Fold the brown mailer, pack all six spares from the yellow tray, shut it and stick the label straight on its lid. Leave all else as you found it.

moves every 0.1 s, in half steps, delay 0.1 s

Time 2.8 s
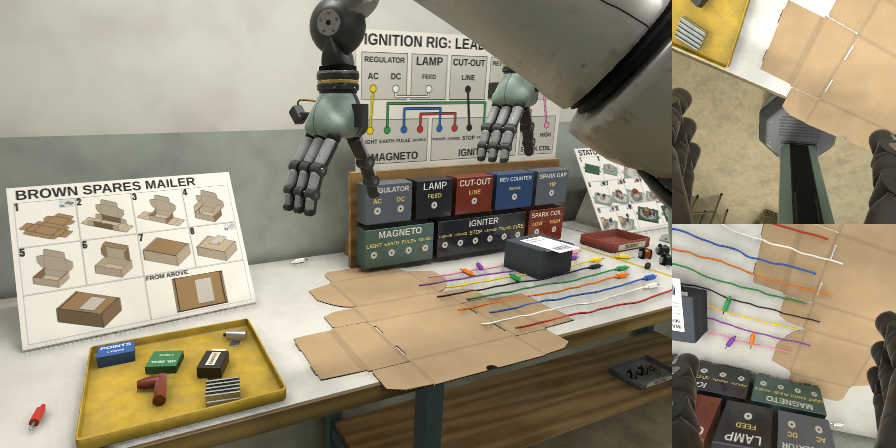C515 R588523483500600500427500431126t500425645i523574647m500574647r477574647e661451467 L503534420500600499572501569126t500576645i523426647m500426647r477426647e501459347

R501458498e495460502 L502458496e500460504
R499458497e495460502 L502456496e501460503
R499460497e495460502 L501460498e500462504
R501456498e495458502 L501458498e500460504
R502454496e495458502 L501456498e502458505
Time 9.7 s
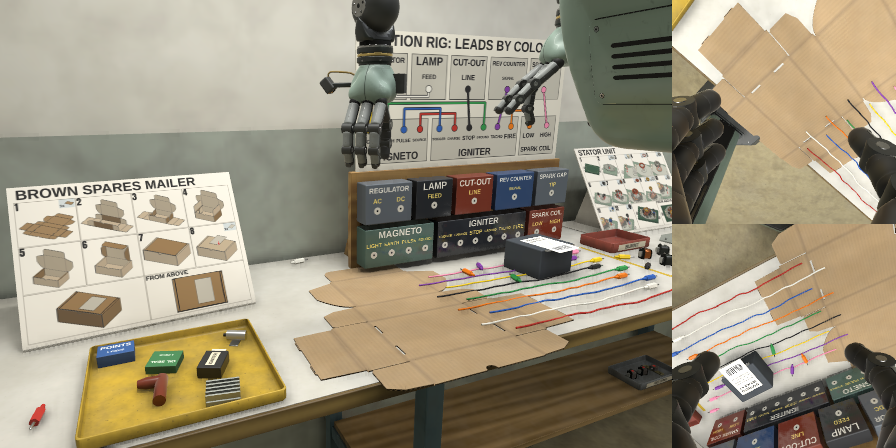C515 R600511460497600500400497498093t500442645i523602629m500552647r477602629e674415449 L519526453500600500535500594093t500559646i523448647m500448647r477448647e481427393

R481622457500518504500t500507500m500489495e459556550 L525590493501430498500t500493499i500511500m500511500r500511500
R481622457500516504500t500508500m500489490e450564551 L523588492503430499500t500492499i500512500m500512500r500512500
R481622457501516503500t500509500m500489487e450588557 L524588495500432500500t500491500i500512500m500512500r500512500
R479620456501518503500t500509497m500496493 L524588495500432500500t500490500i500511500m500511500r500511500
R477618453500522504500t500509493m500496493 L524590495501432498500t500489500i500505500m500505500r500505500
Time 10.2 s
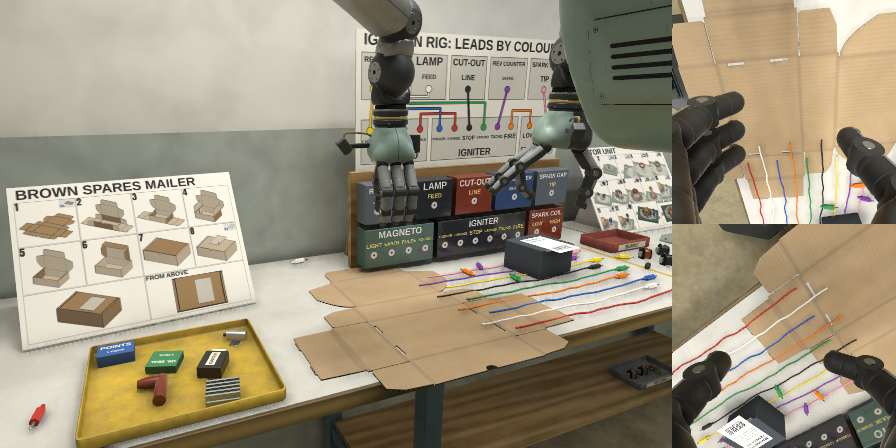C515 R594545449494600501401494514065t500451645i523602629m500534635r477602629e662433463 L526551452500600499471501596067t500549645i523464647m500464647r477464647e482445402

R474616448502524505500t500509490m500497496 L524592495501432498500t500490500i500504500m500504500r500504500
R472612443503524503500t500509488 L524590495502432501500t500490500
R471606440503526503500t500505492 L524588495502432501500t500490500
R472600443502524505500e450622505 L525586493500434500500t500494499i500505499m500505499r500505499
R478580454500520504500t500501497e474606500 L520574493500444500500t500499500i500501500m500501500r500501500
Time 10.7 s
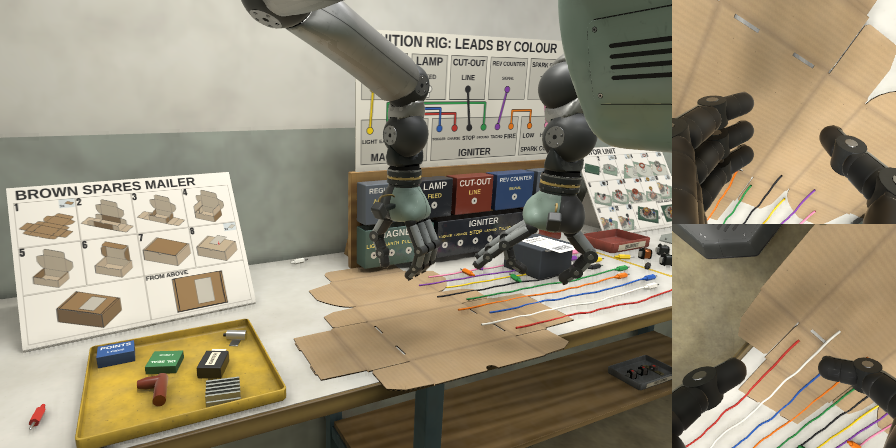C515 R587576435492600504407491537049t500465632i523602629m500531630r477602629e642459471 L532576452500600500419500559048t500535645i523469647m500469647r477469647e485466408

R488552471501514503500t500502497e479566493 L517552496502458501500t500498500
R494524484t500501502m500498500e485530494 L510526498503476499500t500498500
Rt500502502i500497503m500494498r500497503e499512497 L503508497i500499500m500499500r500499500
R499498497t500502500i500501500m500501500r500501500
Rm500502500
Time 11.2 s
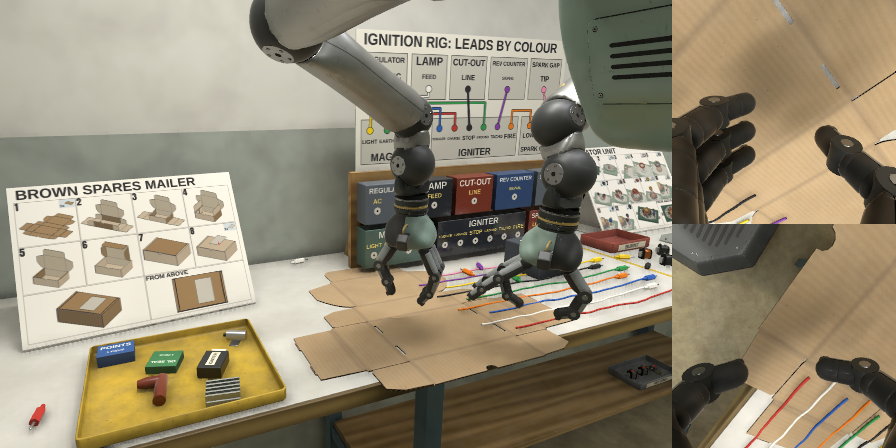C515 R584586430491599505411490544044t500466631i523602630m500528630r477602630e636475471 L535586451500600500407500536045t500533645i523470647m500470647r477470647e488476409

Rt500501498i500501499m500503501r500501499
hold
hold
R501498498i500502498r500502498 L500496496
hold
Ri500503497r500503497 L501498498
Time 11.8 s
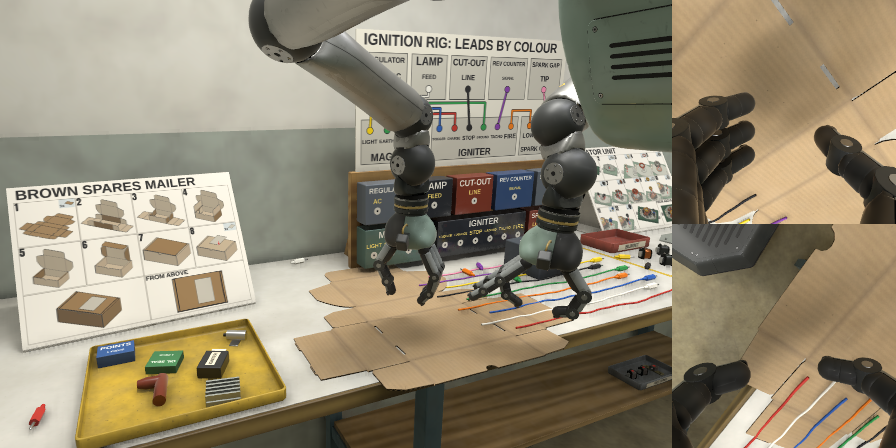C515 R584586430491599505411490544045t500468629i523600631m500531630r477601631e636475471 L535586451500600500407500537045t500532645i523470647m500470647r477470647e488476409

R501498498
hold
R497502497502500501500 L500502500500494500500
R489506489502500505500 L497506501500482500500
R477514482504500510500 L497510503500472500500
R467522475509500515500e497552492 L496512505500468500500
R459528469510502517500e497570486 L496514505500466500500
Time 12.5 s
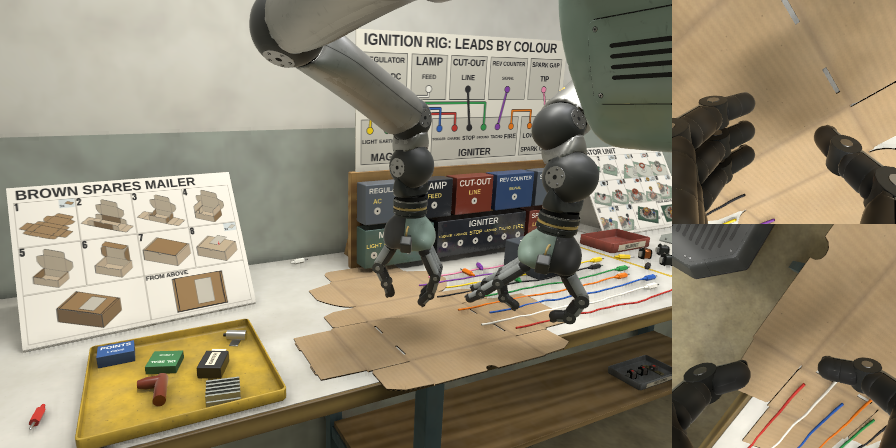C515 R582588428487599506411485544045t500468629i523601631m500531630r477601631e635478470 L535587452500600500403500525045t500532645i523470647m500470647r477470647e488478409

R454530465510502522500e490562483 L496516505500464500500
R450532464511500524500 L496514505500464500500
R454534465512500523500 L496514505500466500500
R462540473510500522500 L496520505500468500500
R476548485510500522500e522544485 L497532503500472500500
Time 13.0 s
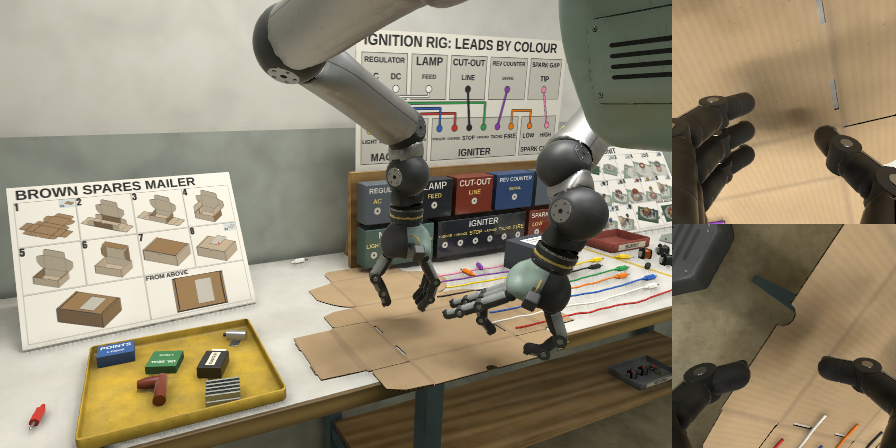C515 R569596420469594516417465542045t500468629i523600631m500531630r477600631e632495465 L534592454500600500400500492045t500532645i523470647m500470647r477470647e489483408

R490546498509500519500e524532489 L498538504502480501500
R498536504507500514500e514518493 L502540501
R499520506505500509500e505506498 L501528498
L499514497
hold
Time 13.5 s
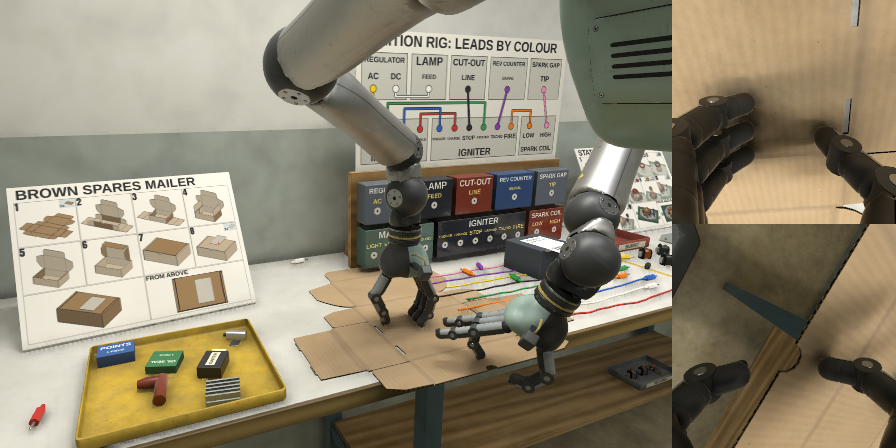C515 R565607419456587523422451539045t500468629i523600631m500531630r477600631e635503462 L533601455500600500403500477044t500532645i523471646m500471647r477470647e492490408

L498504499500500500500
hold
Lt500499500
L499506497
L498512499m500499500
L498518499
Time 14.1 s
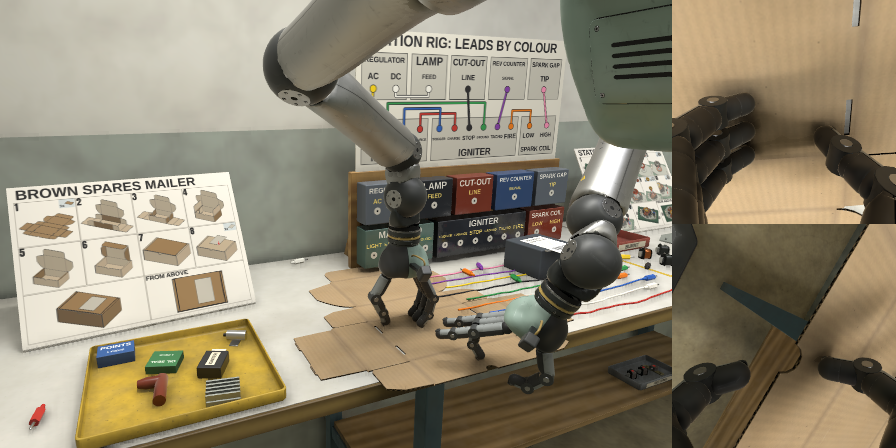C515 R565607419456587523423450539045t500468629i523600631m500531630r477600631e635503463 L533601455500600500403500478044t500532645i523470646m500470646r477470647e492490408

L498522499r500499500
L498524499i500499501
Lm500499501
R499500502
Lt500498500i500500501m500500501r500500501
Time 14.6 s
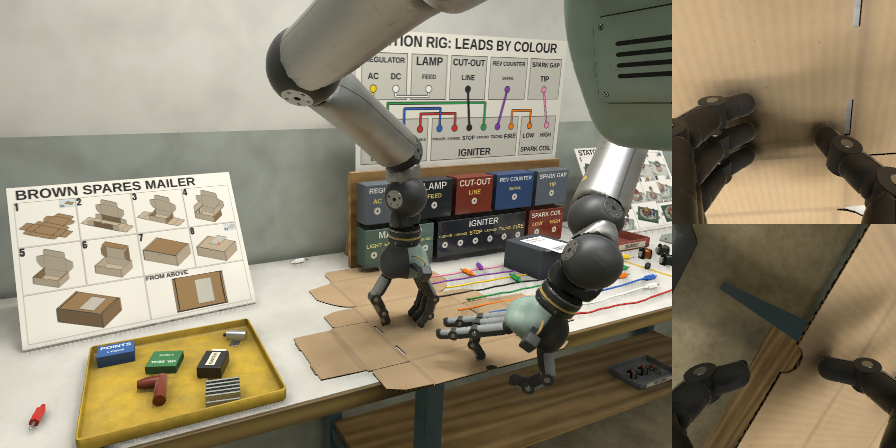C515 R565607419456587523423450539045t500468629i523600631m500531630r477600631e635503463 L533601455500600500403500478044t500532644i523470646m500470646r477470646e492490408

Lt500495499i500502500m500502500r500502500
R498498506 L499526497t500494499
R494498515e514500502 Lr500502500
R489496526e528504501 L496528498t500493499i500502500m500502500r500502500
R487494536e537506500 Lt500492499r500503500
R492478538e549500501 Li500503500m500503500
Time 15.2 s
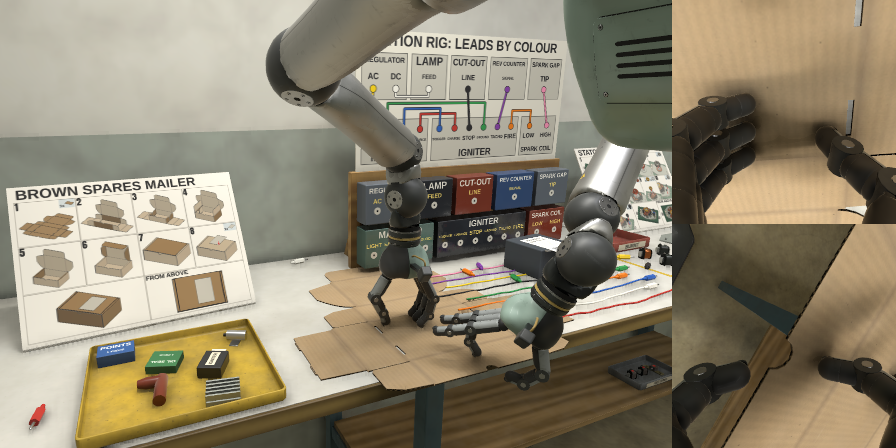C515 R564606422456587523423450539045t500468629i523600631m500531630r477600631e638503463 L533601455500600500403500478044t500533644i523471645m500471646r477471646e493490408

R506450533e555482508 Lt500491499
R516432535
R519434547
R523446564502500501500t500502498 L496526494
R526458581501500503500t500503498e560440513
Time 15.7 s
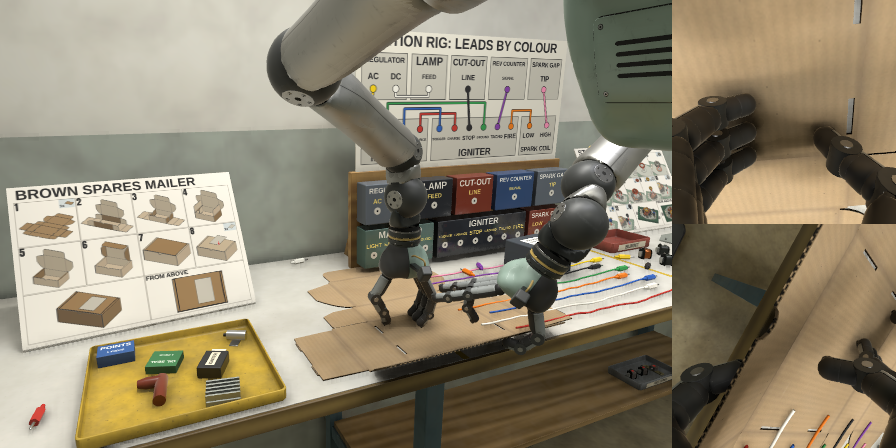C515 R566594432456587523423450539048t500465630i523600631m500531630r477600631e652497465 L533601455500600500403500477042t500531644i523471645m500471645r477472645e493490408

R516478585501500503500e544452508 L496528494
R495500583t500504498e517472505
R480522572t500504498e494494504 Lt500494500
R476536561t500504499e482508501 Li500502501
R480540546e481516498 L496530494m500502501
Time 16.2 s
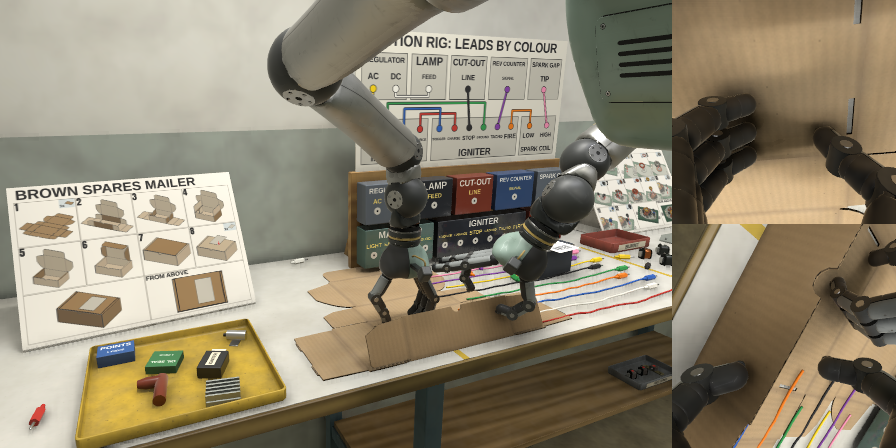C515 R568591451454586523424449539047t500466628i523600631m500531630r477600631e660488467 L533601455500600500403500477042t500531644i523471645m500472645r477472646e493490408

R487534531e486514498
R487530531t500502504i500502498
Lt500495500
R490512524t500500507i500498501 L498532495
R492494514503500499500t500499509 L499534493t500496500m500501500r500500501
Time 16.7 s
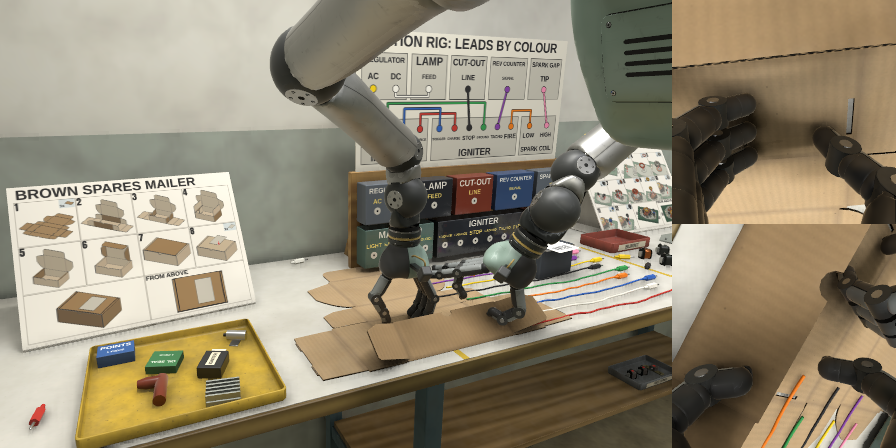C515 R566596455454586522423449539043t500470623i523603629m500531630r477600631e658490467 L533601455500600500403500477042t500531644i523471645m500472646r477473646e493491408

R500476496501500498500t500498508 Li500501501
R514460467501498498500t500499506i500499500e512480503 L496534494t500497501m500500501
R534460441502494496500i500505495e519480502
R553476431506488492500e525490498 L494530493r500499501
R564498447507486490500i500507494e544506488
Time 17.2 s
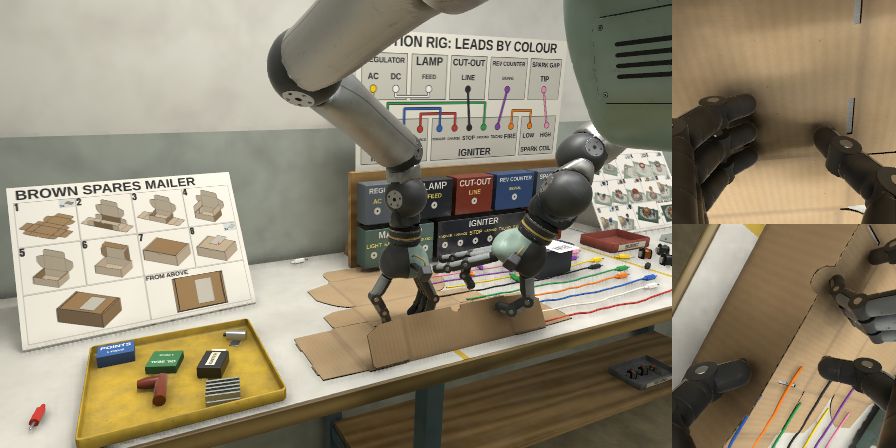C515 R570588448456587523422451538045t500468632i523596635m500531630r477600631e661487467 L534601455500600500403500477042t500531644i523471645m500472645r477473646e493490408

R568516479506486492500t500500498e576516476 L496528494
R561524500502488494500t500500497i500503498e587522465 Li500501501
R545518506502490496500t500500497i500504496e567514470 Lt500499501i500500501
R525510507i500502498 Lm500499501r500498501
R507506503
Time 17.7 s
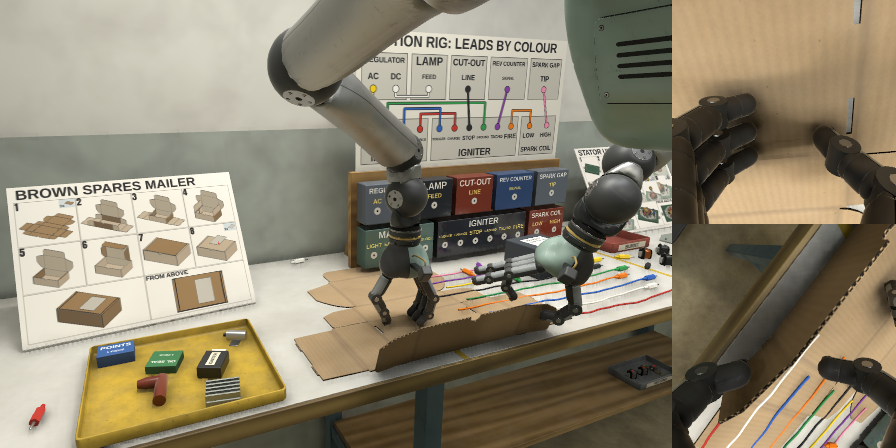C515 R587591443459589522415454527045t500468630i523601631m500531630r477600631e678490461 L534601455500600500403500477042t500531644i523471646m500472646r477473646e493490408

hold
Lt500500501i500499501
L496530494
hold
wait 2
R496502500
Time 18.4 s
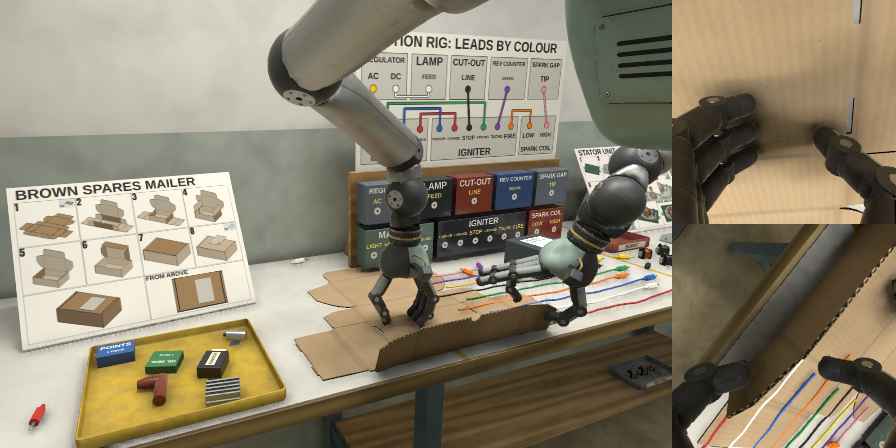C515 R588591443459589522415455526045t500468629i523602629m500531630r477600631e679490460 L533601455500600500403500477042t500531644i523471646m500472646r477473646e493490408

hold
hold
hold
R496496520500490500500
R491494537500478500500
R486494542500470500500
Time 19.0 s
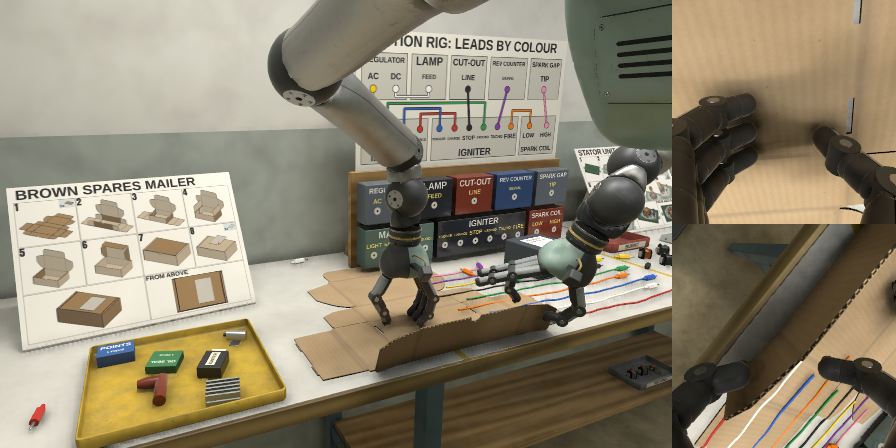C515 R587591444459589520414455524045t500468629i523602629m500531630r477600631e679489460 L533601455500600500403500477042t500531644i523471646m500472646r477473646e493490408

R483496534500466500500
R479498528500466500500t500500499
R475500522500466500500t500500499e476480516
R475500518500464500500
R477500514500464500500
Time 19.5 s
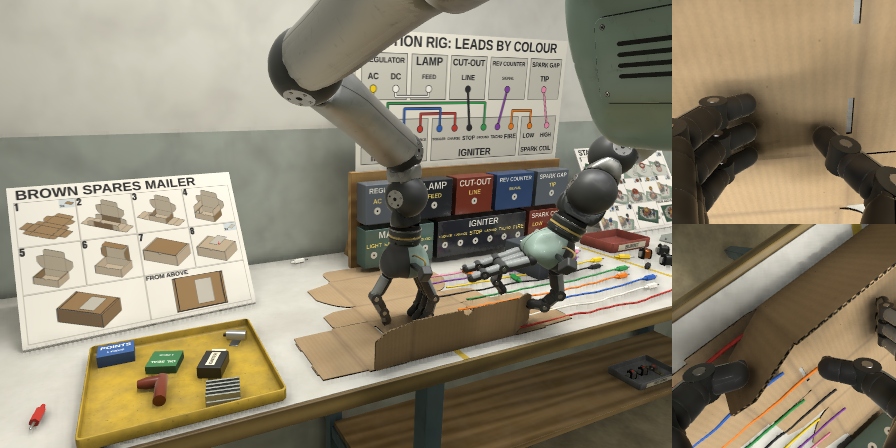C515 R583591452454589507411454497046t500467629i523602629m500531630r477600631e677484463 L533601455500600500403500477042t500531644i523471646m500472646r477473646e493490408

R477500508500466500500
R477498499500466500500
R476496494500466500500
R475496492500466500500
R476496490498468499500t500501500
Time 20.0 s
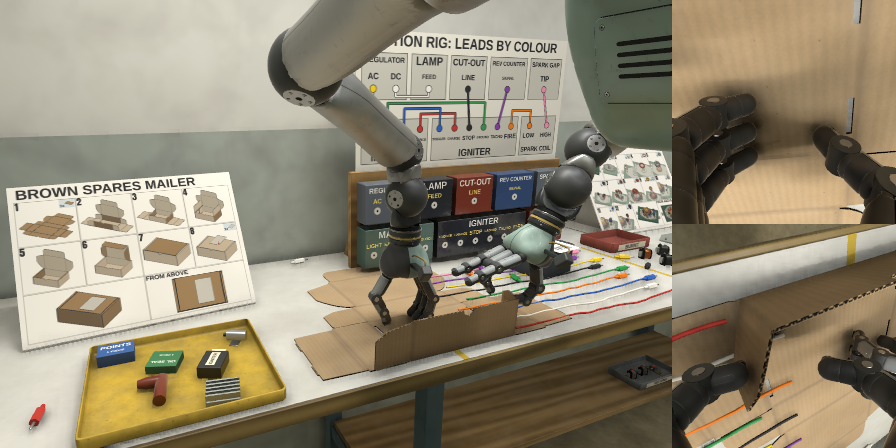C515 R577590453454589492417454468046t500467629i523602629m500531630r477600631e671481466 L533601455500600500403500477042t500531644i523471646m500472646r477473646e493490408

R477494488499468497500
R478494480501468498500e458488512
R480494470500466500500e460486511
R482492466500466500500t500502500
R482492460500468500500
